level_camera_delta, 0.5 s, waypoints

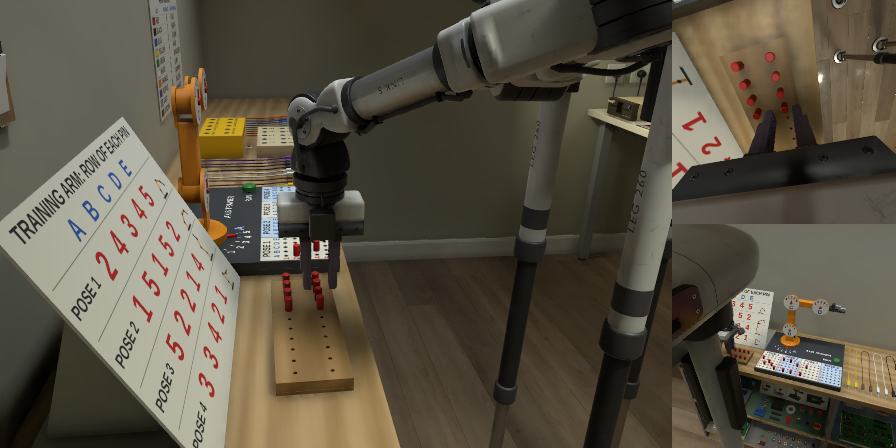R -18 367 707, 0 100 1, 99 0 11, 24. Camera 430, 0 37 93, 100 -1 0

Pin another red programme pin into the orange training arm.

R500512499500500500500
